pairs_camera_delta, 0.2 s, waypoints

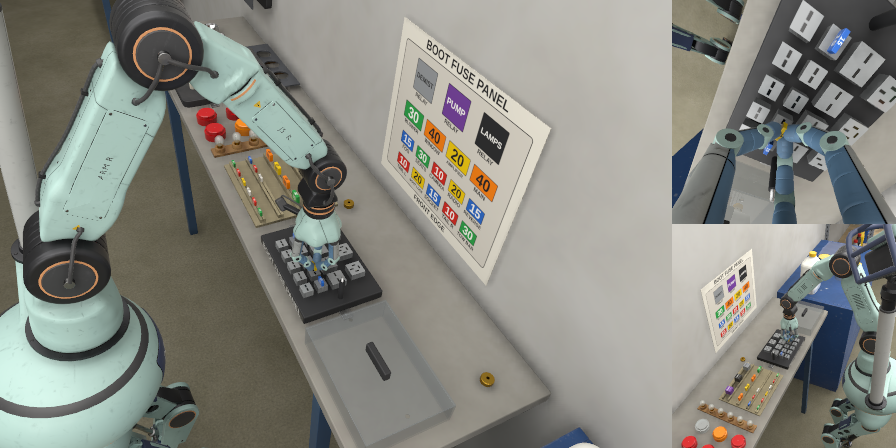R -41 80 1089, -6 72 69, 90 -26 35, 1, tips 0 -11 146, 6 5 144, -5 5 145. Base. Camera 1753, 7 -72 -69

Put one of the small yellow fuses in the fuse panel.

position x=+0 y=+3 z=+3 grip=+28 thumb thumb_x=+0 thumb_y=+28 thumb_z=-19 index index_x=-28 index_y=-18 index_z=-27 middle middle_x=+29 middle_y=-18 middle_z=-28 | base forward=+0 left=+0 turn_left=+0.0
